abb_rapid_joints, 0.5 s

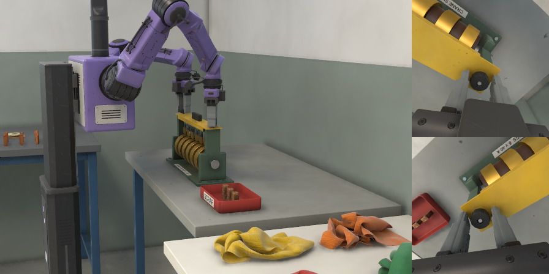R joints 158 27 25 124 -25 -63 90, 405 -178 1042, 0 0 -100, 47 88 0, 37. L joints 121 56 66 119 -44 -101 -71, 432 201 1042, 0 0 -100, -33 94 0, 37. Torso joints 780. Base. Camera -384 -2103 1356, 36 92 -17, 93 -37 0
T_ROB_R: MoveAbsJ [158.4,26.7,25.4,124.3,-24.6,-62.6,90.1], vmax, fine, tool0;
T_ROB_R: g_MoveTo 36.9;
T_ROB_L: MoveAbsJ [120.8,56.1,65.8,119.4,-43.5,-100.6,-71.0], vmax, fine, tool0;
T_ROB_L: g_MoveTo 36.7;
Set_torso [780.2];
Set_base [0.0,0.0,0.0];

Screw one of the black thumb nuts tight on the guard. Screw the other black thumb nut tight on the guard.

T_ROB_R: MoveAbsJ [147.3,41.3,38.6,124.1,-36.2,-77.3,37.6], vmax, fine, tool0;
T_ROB_L: MoveAbsJ [131.6,52.2,53.7,119.2,-41.6,-92.8,-7.2], vmax, fine, tool0;
